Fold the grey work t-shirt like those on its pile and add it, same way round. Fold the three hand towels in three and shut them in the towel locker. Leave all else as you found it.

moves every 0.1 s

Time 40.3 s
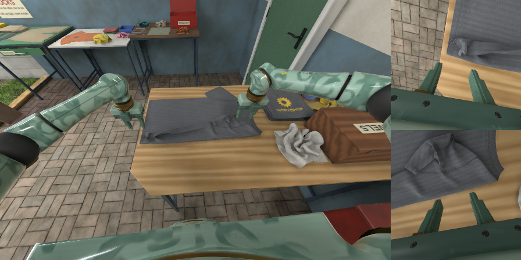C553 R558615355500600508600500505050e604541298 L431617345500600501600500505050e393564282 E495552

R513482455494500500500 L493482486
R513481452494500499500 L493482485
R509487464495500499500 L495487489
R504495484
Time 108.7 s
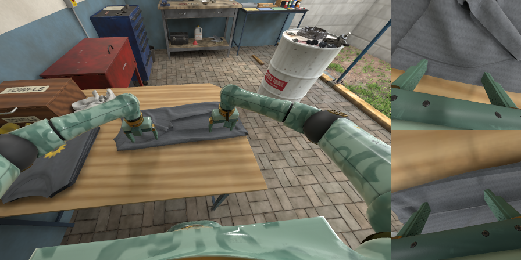C553 R532633351500600500401500486100e584566302 L438632338500600500599500514100e393564282 E495552

R500508498 L500508498
R500511497 L500510498
R500511498 L500510499
R500511497 L500510499
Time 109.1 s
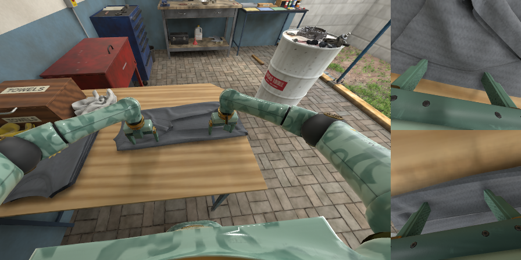C553 R532638350500600500401500486100e583568301 L438637337500600500599500514100e394566281 E495552

R500510497 L500509498
R500506498 L500505499
L500502499
hold
hold
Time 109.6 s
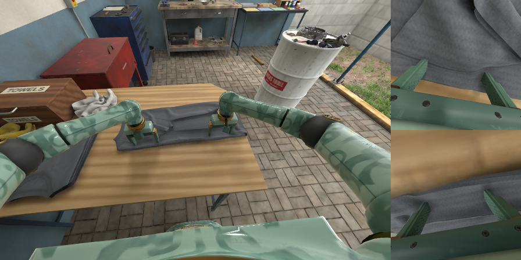C553 R532640350500600501401501486100e583569301 L438638337500600500599500514100e394567281 E495552

R503502490 L503502490
R505502480500501501500 L505502482500501500500
R506502475 L505502478
R506502475499501501500 L505502477499501501500
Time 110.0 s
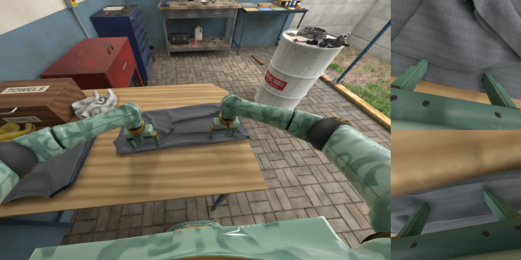C553 R534640343500600501401500487100e588570298 L439638332501600501599499513100e391568279 E495552

R506503475 L505502477
R507503475 L506502477499501500500
R507502475499501500500 L506502478499501500500
R506503474 L506502478
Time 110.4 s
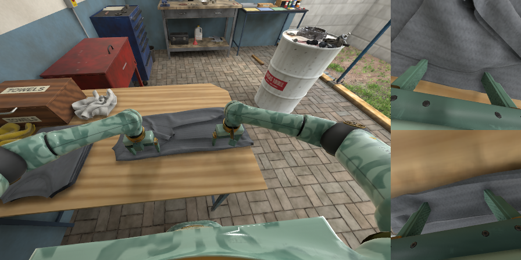C553 R536640334501600502401501487100e595570294 L442638323500600501599500512100e388568276 E495552

R506503475498501501500 L505502478499501500500
R506502475498501501500 L505502477
R506503474 L506502477499501500500
R507503474499502501500 L506502477499501501500
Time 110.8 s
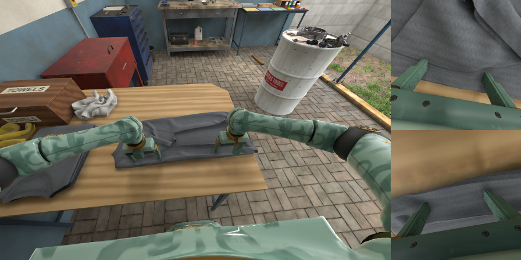C553 R538640324500600501401500488100e601570291 L444638314501600501599499511100e385568273 E495552

R507503475 L505502477499501501500
R506503475 L505502477
R506503474 L505502478499501500500
R506503474499501500500 L505501478
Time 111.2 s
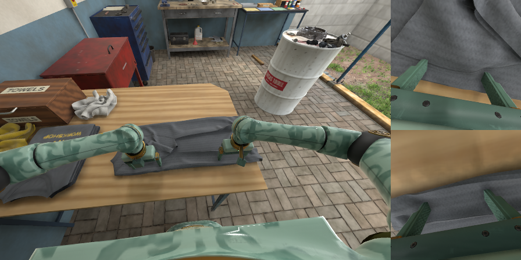C553 R541640314500600501401500490100e606569286 L446638306500600501599499510100e384568271 E495552

R506503474 L506501477499501500500
R507503475499501501500 L506502477499501501500
R507503475 L505502478499501501500
R507503474498502501500 L505501478
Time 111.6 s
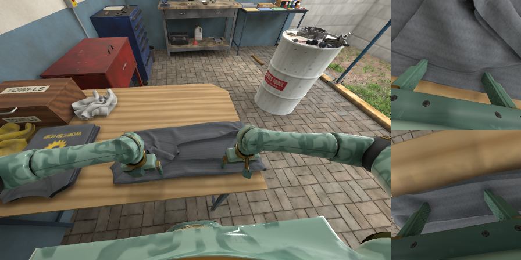C553 R543640304500600502400501490100e610569282 L449638297500600500600500509100e383569269 E495552

R506503474 L505501477499501500500
R505503476 L505502478
R504503484 L503501486
R502503493 L501501494
